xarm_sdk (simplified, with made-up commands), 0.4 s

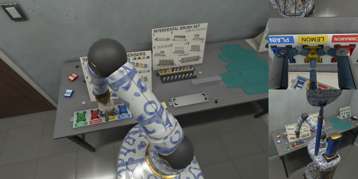R 372 236 19, 0 0 -100, 50 87 0, 22, tips 0 -21 132, 16 9 132, -16 8 133. Base. Head -10 57. Camera 10 139 801, 54 -10 -83, -17 -98 0
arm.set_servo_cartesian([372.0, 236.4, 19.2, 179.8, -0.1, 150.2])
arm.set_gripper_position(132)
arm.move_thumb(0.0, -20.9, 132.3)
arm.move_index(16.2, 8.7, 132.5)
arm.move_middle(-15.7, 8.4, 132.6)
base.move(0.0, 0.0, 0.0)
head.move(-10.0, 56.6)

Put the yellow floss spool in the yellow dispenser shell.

arm.set_servo_cartesian([371.9, 236.2, 19.2, 179.8, -0.1, 150.2])
arm.set_gripper_position(120)
arm.move_thumb(0.0, -21.1, 131.8)
arm.move_index(15.8, 8.5, 132.1)
arm.move_middle(-15.6, 7.9, 132.1)
